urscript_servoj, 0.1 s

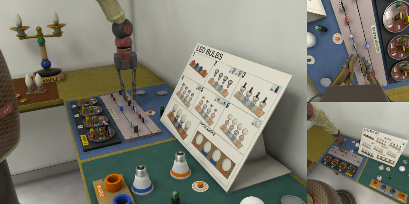R joints -44 46 37 71 0 26 120, 475 424 844, 0 0 -100, -97 -24 0, 23. Torso joints 408. Base. Camera 735 -705 1286, -13 91 -39, 99 11 -6
servoj([-0.7611, 0.8063, 0.6487, 1.2325, -0.0029, 0.4454, 2.0894])
rq_move(210)
set_torso([0.408])
set_base([0.000, 0.000, 0.0000])

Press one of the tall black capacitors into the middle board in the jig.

servoj([-0.7615, 0.8087, 0.6501, 1.2316, -0.0050, 0.4406, 2.0886])
